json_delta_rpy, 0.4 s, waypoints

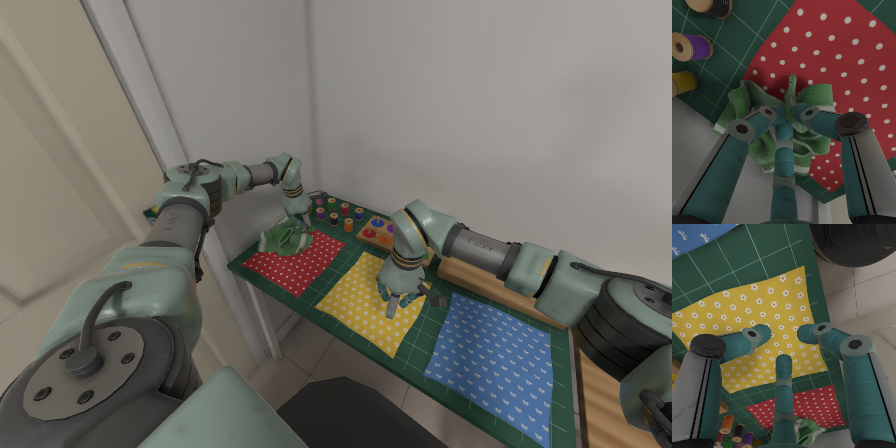R 447 154 919, -2 1 -100, -68 73 2, 30, tips 0 -23 147, 20 12 147, -20 11 147. L 574 565 879, 21 4 -98, -29 -95 -10, 2, tips 0 17 147, 6 -1 149, -4 -2 149. Base. Head 37 39. Camera 95 56 1440, 61 47 -63, 61 -80 0

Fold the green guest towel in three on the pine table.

{"right": {"index": {"index_x": -0.1, "index_y": 0.1, "index_z": 0.5}, "middle": {"middle_x": 0.2, "middle_y": 0.3, "middle_z": 0.3}}, "left": {"position": {"x": -3.8, "y": 7.1, "z": 25.8}, "rotation": {"roll": 0.5, "pitch": -0.4, "yaw": 1.8}, "grip": 0.13, "thumb": {"thumb_x": 0.0, "thumb_y": -17.9, "thumb_z": -9.1}, "index": {"index_x": -27.5, "index_y": 14.2, "index_z": -21.3}, "middle": {"middle_x": 26.8, "middle_y": 15.1, "middle_z": -21.3}}, "base": {"forward": 0.0, "left": 0.1, "turn_left": 0.0}, "head": {"pan": -0.1, "tilt": 0.0}}
